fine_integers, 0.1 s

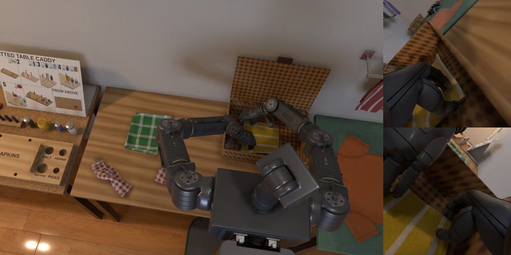R 566 -8 39, 0 0 -100, 1 100 0, 28, tips 12 19 104, 18 60 105, 3 60 105, -10 60 102, -23 62 92. L 441 -6 40, -1 0 -100, 0 100 0, 28, tips 12 -19 104, 18 -60 105, 3 -60 105, -11 -60 102, -23 -62 92. Base. Camera -189 166 1420, 45 6 -89, 14 -99 1
56603,-845,3932,-79,-31379,34,2822,1223,1907,10423,1783,5981,10493,311,5997,10503,-1035,6044,10182,-2282,6184,9214,44097,-643,3992,-24,-31355,-54,2825,1243,-1907,10417,1756,-5992,10545,339,-5992,10503,-1051,-5981,10231,-2313,-6161,9200,0,0,0

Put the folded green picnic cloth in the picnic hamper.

56654,-862,3901,-71,-31377,16,2812,1215,1872,10430,1786,5974,10495,308,5984,10498,-1032,6050,10178,-2274,6191,9211,44101,-629,3989,-24,-31357,-76,2817,1237,-1919,10417,1762,-6051,10501,382,-6059,10458,-1044,-5982,10213,-2348,-6243,9211,-17,-9,-1
